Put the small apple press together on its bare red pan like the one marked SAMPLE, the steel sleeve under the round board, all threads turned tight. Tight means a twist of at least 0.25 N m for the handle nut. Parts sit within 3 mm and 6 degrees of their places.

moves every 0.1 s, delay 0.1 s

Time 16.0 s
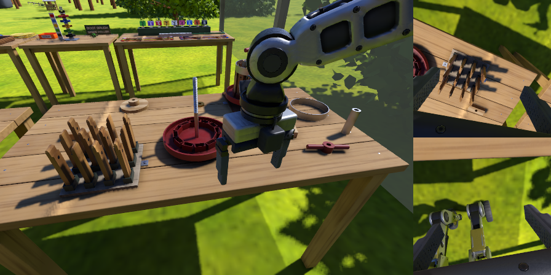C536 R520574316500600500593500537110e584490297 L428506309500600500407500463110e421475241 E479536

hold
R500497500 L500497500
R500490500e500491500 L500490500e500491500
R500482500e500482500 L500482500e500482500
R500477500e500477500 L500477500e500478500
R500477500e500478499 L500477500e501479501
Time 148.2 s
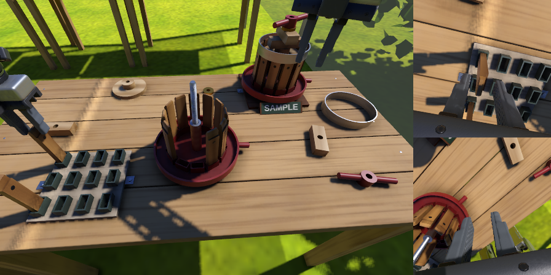C549 R548549336500600500590500456025e600507288 L401589323500600500600500507032e376527256 E497549

L500508500
hold
L500500500
L500500500500500500468
hold
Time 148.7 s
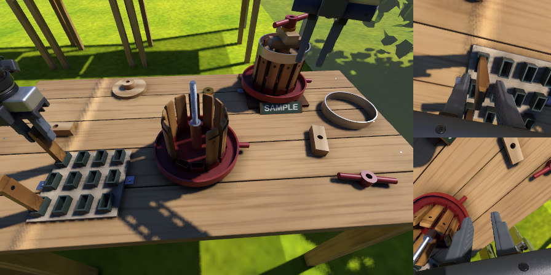C549 R548549336500600500590500456025e600507289 L401591323500600500600500507030e376528256 E497549

hold
hold
L500498500
L500489500
L502479500500501500500
L509473499500506500500
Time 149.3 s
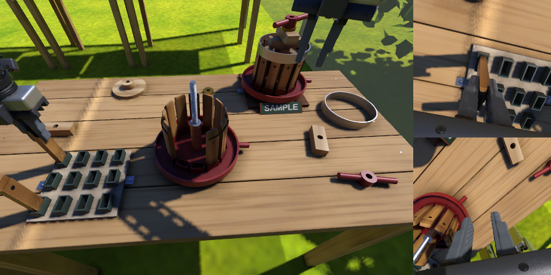C549 R548549336500600500590500456025e600507288 L401588323500600500600500507011e376527256 E497549

L517471498500512500500
L524468498500516500500
L526467498500517500500
L527467498500518500500e507485510
L527467497500518500500
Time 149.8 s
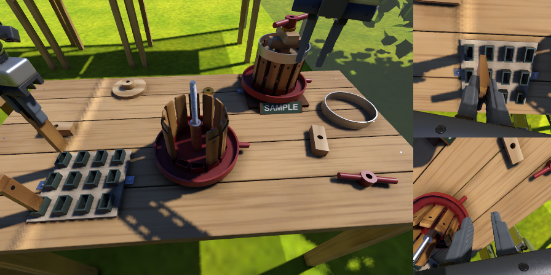C549 R548549336500600500590500456025e600507289 L414570322500600501598500478011e378521259 E497549

L527468497499518500500
L527471497499518500500
L528475498500517500500
L530479497500517500500
L534483497500517500500
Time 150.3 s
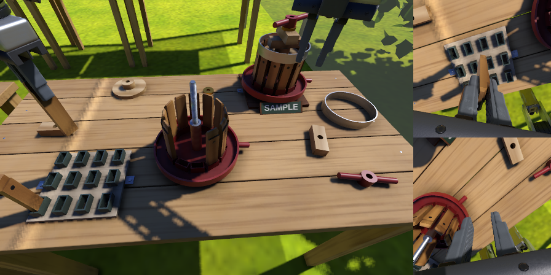C549 R548549336500600500590500456025e600507289 L427556321500600500587500451011e383514266 E497549

L537487497500517500500
L534492497500515500500
L530496497500513499500
L524499497500510499500e511493510
L522500498500509500500
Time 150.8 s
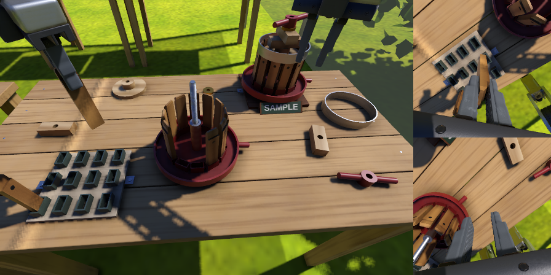C549 R548549336500600500590500456025e600507288 L446551319500600500569500427011e391510274 E497549

L529500497500512500500
L538500496500516500500
L543500496500517500500
L543500496500518499500
L543500496500518499500
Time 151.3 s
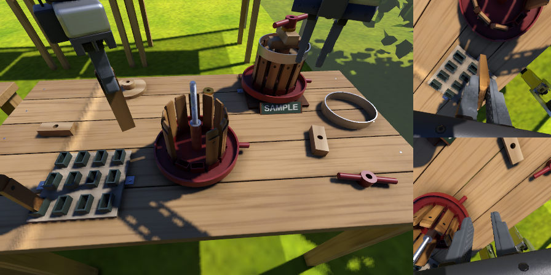C549 R548549336500600500590500456025e600507289 L463551317500600500549500413011e402508284 E497549

L543500496500518500500
L543500496500518500500
L542500496500517500500e534495514
L539500496500516499500e532495511
L533499497500514499500
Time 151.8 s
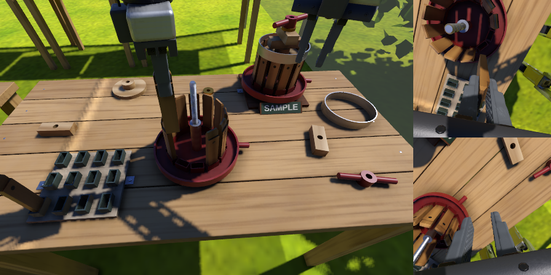C549 R548549336500600500590500456025e600507289 L486551315500600500517500401011e420506293 E497549

L520500498500508499500
hold
hold
hold
L499513500
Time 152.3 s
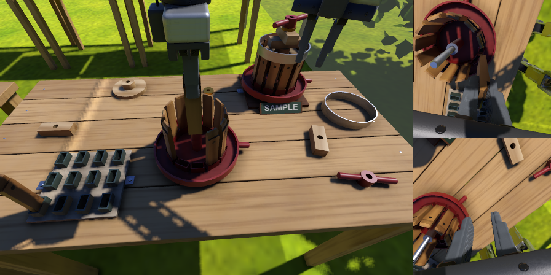C549 R548549336500600500590500456025e600507289 L493551315501600500507500400011e425506294 E497549

L498528500
L498540500
L499545500
L500546499
L500543500
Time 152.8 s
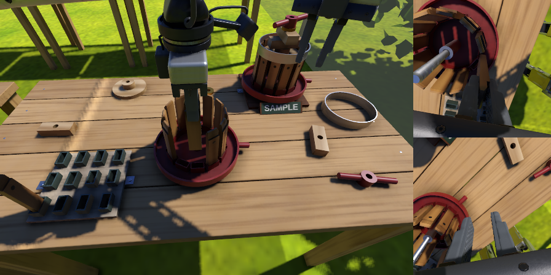C549 R548549336500600500590500456025e600507289 L493569315500600500507500400011e423516296 E497549

L500533500
L500522500
L500515500
L500513500
L500513500
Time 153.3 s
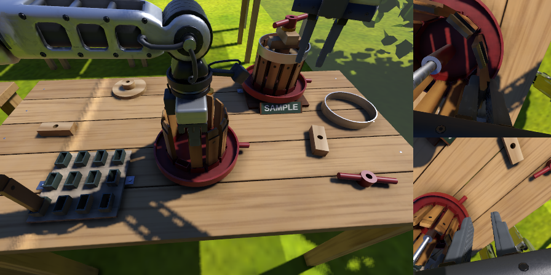C549 R548549336500600500590500456025e600507289 L493584315501600500507500400011e422522298 E497549

L500512500500500501500
L500507500
hold
hold
L499503500500500500514
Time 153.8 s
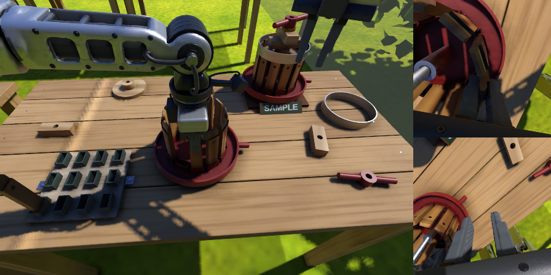C549 R548549336500600500590500456025e600507289 L493587315500600500507500400011e423524298 E497549

hold
hold
hold
L500497500
L500484500
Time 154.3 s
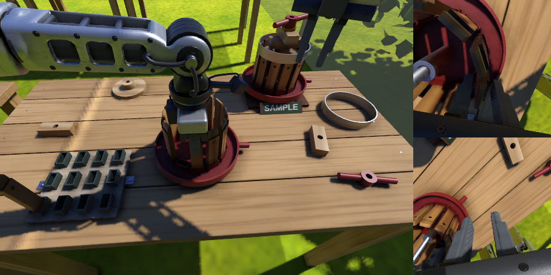C549 R548549336500600500590500456025e600507289 L493587315500600500507500400025e423524298 E497549

L499471500
L491471497500496500500
L482478495500490500500
L473486494500486500500e474487488
L467491492500483500500e470490485
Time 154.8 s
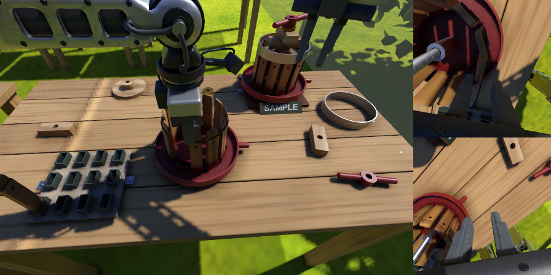C549 R548549336500600500590500456025e600507288 L486575313500600500520500402025e416517294 E497549

L465493491500482500500
L465494491499482501507
L467495491499482501500
L469496492500482500500
L467497491500483500500
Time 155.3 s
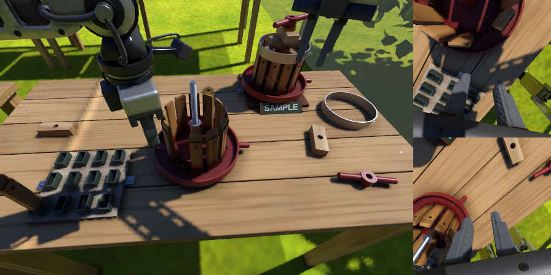C549 R548549336500600500590500456025e600507289 L469572308500600500548500412032e399515284 E497549

L466498491500484500500
L474499493500488500500
L482500495499491501500
L479500495499489501500
L471500493500486500500
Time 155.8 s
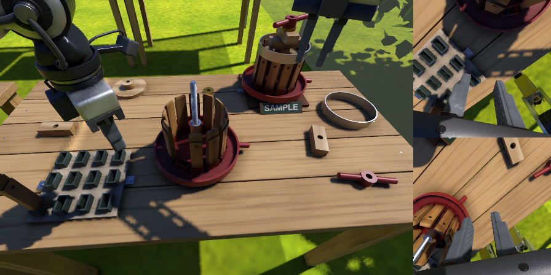C549 R548549336500600500590500456025e600507288 L454571304500600500570500429032e388517274 E497549

L466500491500484500500
L467500491500483500500
L475500494500487500500e485502476
L481500496500490500500
L478501495500489501500
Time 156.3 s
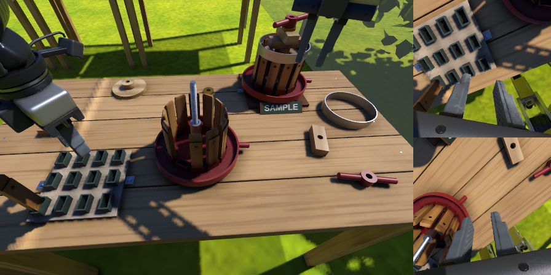C549 R548549336500600500590500456025e600507289 L440571300501600500585500448032e378519260 E497549

L471502492500487501500
L468503491500484500500
L468504492500483500500
L468507492499483500500
L467508491499482500500
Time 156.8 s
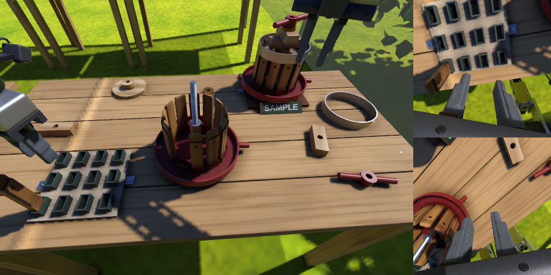C549 R548549336500600500590500456025e600507289 L422573296500600500597500476032e372524244 E497549

L466509491500482500500
L466508492500483501500
L468508492500485501500
L472507493500489500500
L483504495500494500500
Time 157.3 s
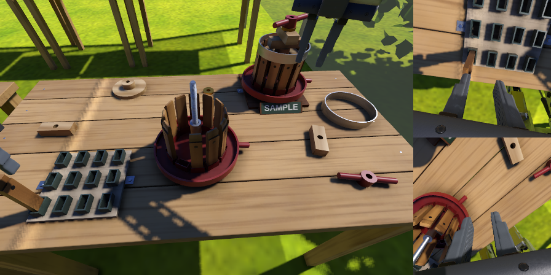C549 R548549336500600500590500456025e600507289 L405578291501600500600499505032e370530228 E497549

L494501498
hold
hold
L500513500
L500526500
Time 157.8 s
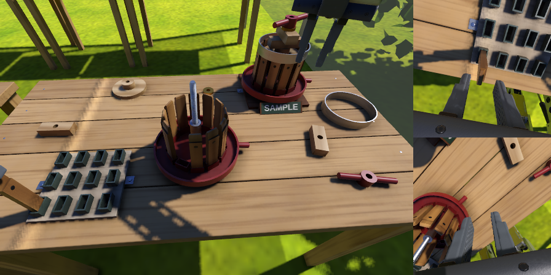C549 R548549336500600500590500456025e600507289 L403580291500600500600500507032e370530227 E497549

L500530500
L500526500
L500517500
L500508500
hold
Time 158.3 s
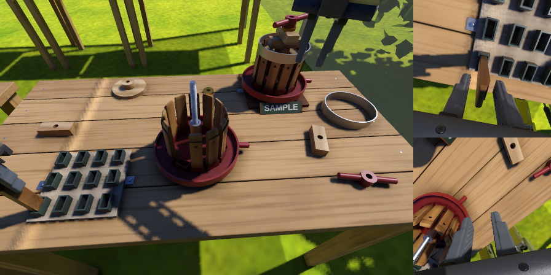C549 R548549336500600500590500456025e600507289 L403591291500600500600500507032e370531227 E497549

hold
L500499501500499500468
hold
L500500500500500500500
hold
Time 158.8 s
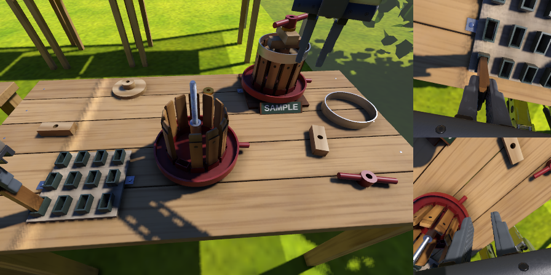C549 R548549336500600500590500456025e600507289 L403591291500600500600500507011e370531227 E497549

L500498500
L501489500
L503480501500501500500
L511480503500507500500
L518485506500514500500
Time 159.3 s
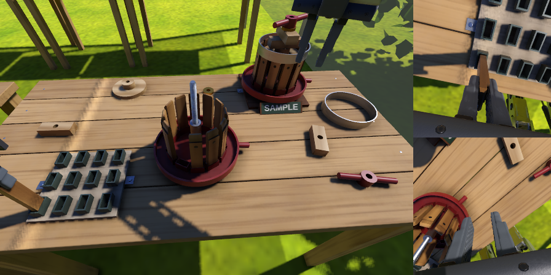C549 R548549336500600500590500456025e600507289 L406584292500600500600500500011e370531229 E497549

L523489507500518500500
L525490508500519500500e504491523
L525490508500519500500e504490525
L525489508500519500500e505490525
L525489507500519500500e505490523
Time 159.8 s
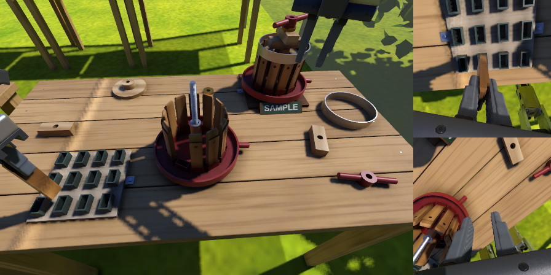C549 R548549336500600500590500456025e600507289 L420579296500600500594500465011e371526241 E497549

L525489508500519500500
L525490508500518499500
L525490508500518499500
L525489508500519500500
L525489508500519500500
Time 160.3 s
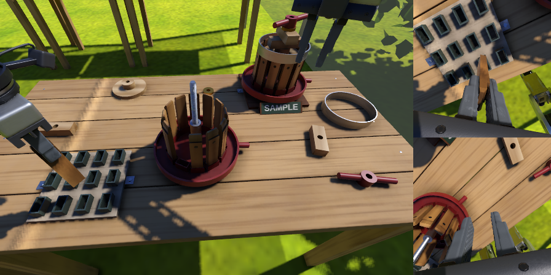C549 R548549336500600500590500456025e600507289 L432573300500600500578500438011e376521255 E497549

L525489508500518500500
L525490508500518500500
L525490508500519500500
L525490508500519499500
L525489508500519499500e517489520
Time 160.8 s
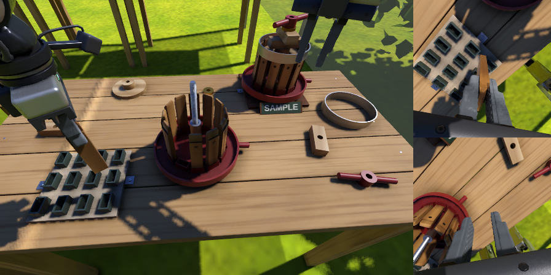C549 R548549336500600500590500456025e600507289 L447567305500600500549500413011e383517268 E497549

L525489508500518500500
L525489508500518500500
L525489508501519500500
L525490508501519500500
L525490508500518500500
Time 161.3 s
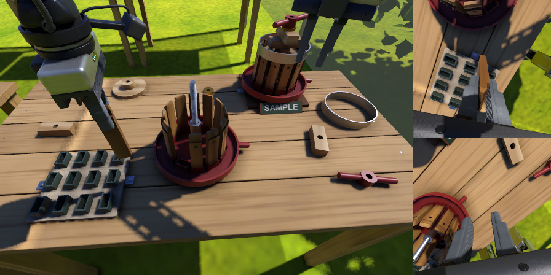C549 R548549336500600500590500456025e600507289 L459562309500600500519500402011e394512278 E497549

L525489508500518499500
L524489508500519499500
L524490507500519500500
L525490508500519500500
L525489508500519500500
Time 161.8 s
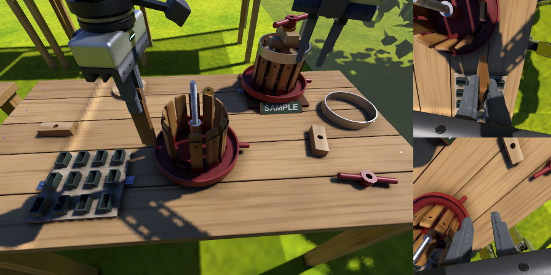C549 R548549336500600500590500456025e600507289 L474555314500600500480500402011e406509287 E497549

L525489508500518500500
L524490507501517500500e524493510
L522491507501516500500e522493508
L513494504500510500500
hold
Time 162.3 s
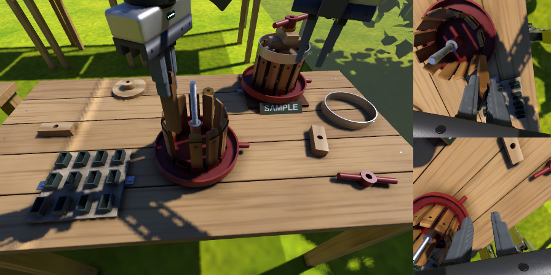C549 R548549336500600500590500456025e600507289 L484551317500600500456500410011e417507292 E497549

L500500500
hold
L500502500
L500514500
L499528499
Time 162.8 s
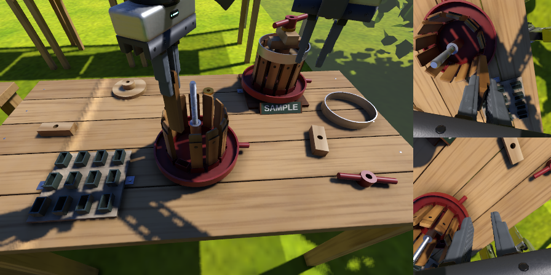C549 R548549336500600500590500456025e600507289 L484554317500600500456500410011e417508292 E497549

L499539499
L500545500
L500546500
L500543500
L500532500
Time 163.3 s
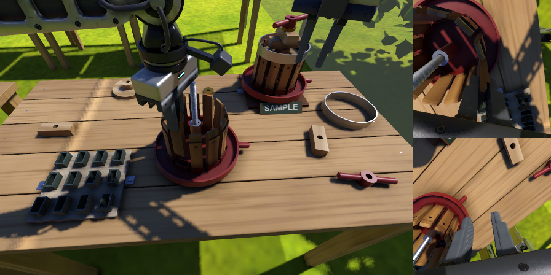C549 R548549336500600500590500456025e600507289 L484577317500600500456500410011e415519294 E497549

L500522500
L500515500
L500513500
L500513500
L500512500e499503500
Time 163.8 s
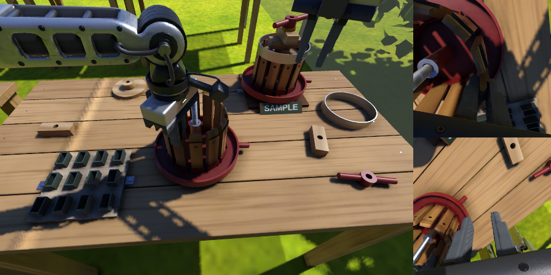C549 R548549336500600500590500456025e600507289 L484586317500600500456500410011e415524295 E497549

L500507500
hold
hold
L500504500500500499514
hold
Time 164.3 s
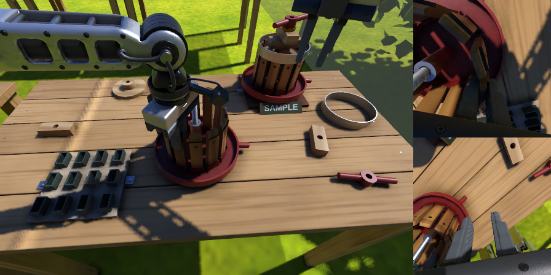C549 R548549336500600500590500456025e600507289 L484587317500600500456500410012e415524295 E497549

hold
L500500500500500500500
L500496500
L500483500
L497469500
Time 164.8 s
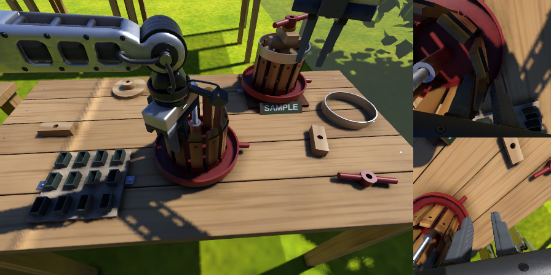C549 R548549336500600500590500456025e600507288 L484583316500600500456500410025e415523295 E497549

L484463498
L470464495
L460468494
L456471493
L455472493
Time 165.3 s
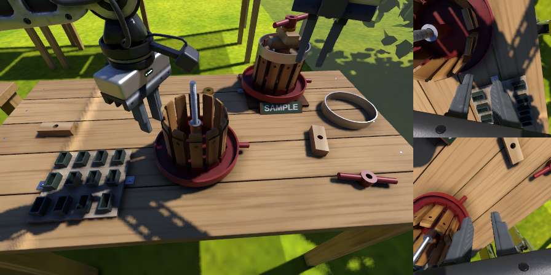C549 R548549336500600500590500456025e600507289 L465565313500600500456500410025e401516286 E497549

L455473493e468491471
L455473493e471492470
L455474492e474495470
L460476493
L467480495
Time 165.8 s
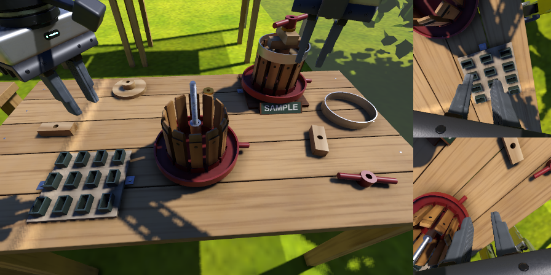C549 R548549336500600500590500456025e600507289 L442551309501600500456501410025e386513270 E497549

L481489498
hold
L500500500
hold
B501500500
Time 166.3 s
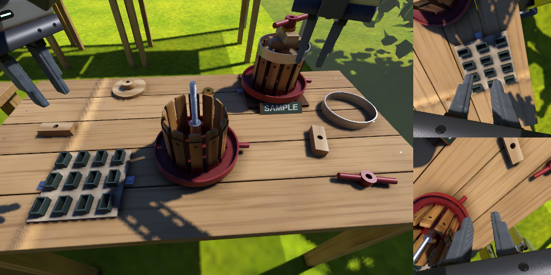C549 R548549336500600500590500456025e600507289 L439550309500600500456500410025e384513267 E497549

B510500500
B525500500
B537500501
B540500501
B532500501
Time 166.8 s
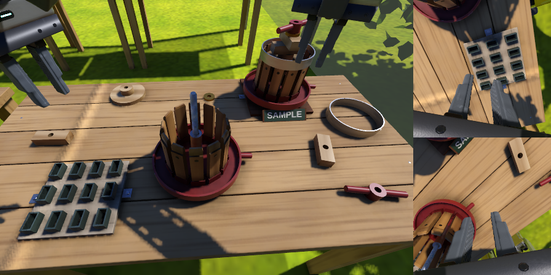C549 R548549336500600499590500456025e600507286 L439550309500600500456500410025e384513264 E497549

B516500500
hold
hold
hold
hold
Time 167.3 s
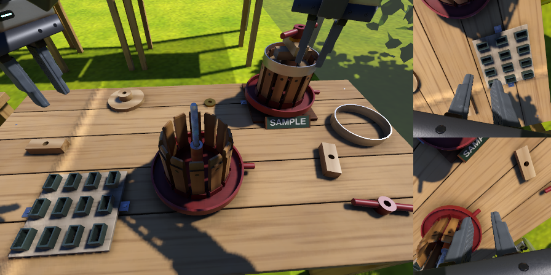C549 R548549336500600500590500456025e600507289 L439550309500600500456500410025e384513267 E497549

hold
hold
R510511504500497500509
R521522509500494500500
R530531512500492500500
